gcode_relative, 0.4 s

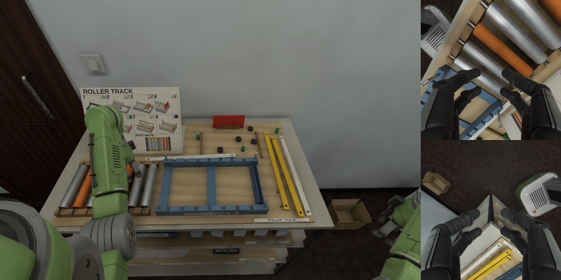R 444 -425 1023, 0 0 -100, -85 53 0, 34, tips 18 -25 147, 18 24 146, -18 24 146, -18 -24 146. L 453 406 1012, -1 0 -100, 62 79 0, 34, tips 18 25 146, 18 -25 147, -18 -25 147, -18 25 147. Base. Head 14 47. Camera 110 20 1644, 66 16 -73, 24 -97 0

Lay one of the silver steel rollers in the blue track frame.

T1 G91 G1 X0.4 Y-0.4 Z-0.4
T2 G91 G1 X12.3 Y-31.4 Z-16.7 A0.3 B-0.3 C37.1 S34.5
